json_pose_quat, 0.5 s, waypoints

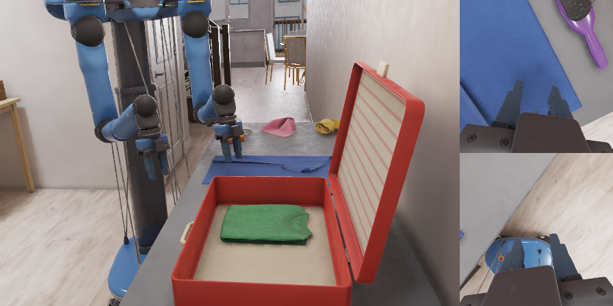R 455 -149 82, 18 3 -98, 18 -98 0, 40. L 474 130 82, 18 3 -98, 18 -98 0, 40. Base. Camera 1661 -596 574, -81 49 -32, 53 85 -4
{"right": {"position": [0.455, -0.149, 0.082], "rotation": [0.006, -0.992, -0.089, -0.089], "gripper": 0.040}, "left": {"position": [0.474, 0.130, 0.082], "rotation": [0.006, -0.992, -0.089, -0.090], "gripper": 0.040}, "base": [0.000, 0.000, 0.000]}

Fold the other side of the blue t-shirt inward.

{"right": {"position": [0.455, -0.149, 0.081]}, "base": [0.002, 0.026, -0.116]}
